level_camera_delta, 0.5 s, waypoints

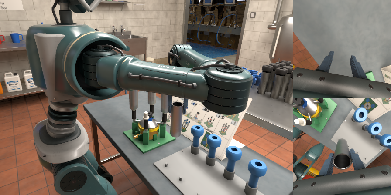R 117 339 664, 0 100 -1, 99 0 -11, 43. L -157 467 1154, 0 100 0, 100 0 -9, 46. Base. Camera 601, 0 40 92, 100 -1 0

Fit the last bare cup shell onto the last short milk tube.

R395450617500500500490 L500500500
